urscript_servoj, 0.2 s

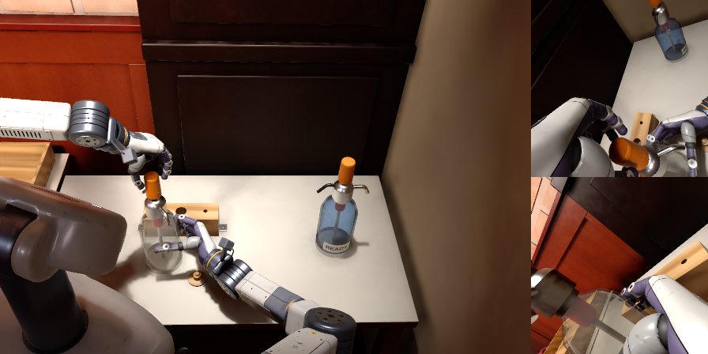R joints 58 14 -99 73 -132 -25 -77, 512 186 871, -34 94 0, 94 34 0, 89, tips 15 -8 124, 20 97 127, 4 96 126, -13 96 123, -28 104 102. L joints 131 58 -124 122 83 -53 47, 505 197 1058, -1 0 -100, -93 36 1, 41, tips 15 -19 124, 24 -75 126, 6 -75 125, -10 -41 66, -22 -39 59. Torso joints 676. Base. Camera -170 -382 1884, 66 30 -69, 44 -90 4
servoj([1.0065, 0.2509, -1.7298, 1.2695, -2.2998, -0.4306, -1.3391]) # right
rq_move(18) # right
set_thumb([0.015, -0.008, 0.124]) # right
set_index([0.020, 0.097, 0.127]) # right
set_middle([0.004, 0.096, 0.126]) # right
set_ring([-0.013, 0.096, 0.123]) # right
set_little([-0.028, 0.104, 0.102]) # right
servoj([2.2835, 1.0061, -2.1584, 2.1370, 1.4414, -0.9289, 0.8158]) # left
rq_move(146) # left
set_thumb([0.015, -0.019, 0.124]) # left
set_index([0.024, -0.075, 0.126]) # left
set_middle([0.006, -0.075, 0.125]) # left
set_ring([-0.010, -0.041, 0.066]) # left
set_little([-0.022, -0.039, 0.059]) # left
set_torso([0.676])
set_base([0.000, 0.000, 0.0000])

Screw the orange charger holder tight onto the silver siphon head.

servoj([1.0082, 0.2527, -1.7294, 1.2727, -2.2984, -0.4278, -1.3374]) # right
rq_move(58) # right
set_thumb([0.015, 0.019, 0.127]) # right
set_index([0.020, 0.092, 0.128]) # right
set_middle([0.004, 0.080, 0.125]) # right
set_ring([-0.013, 0.090, 0.124]) # right
set_little([-0.029, 0.105, 0.102]) # right
servoj([2.2748, 0.8891, -2.1291, 2.1750, 1.2899, -1.1776, 1.3956]) # left
set_index([0.023, -0.075, 0.125]) # left
set_middle([0.006, -0.074, 0.125]) # left
set_little([-0.021, -0.039, 0.059]) # left
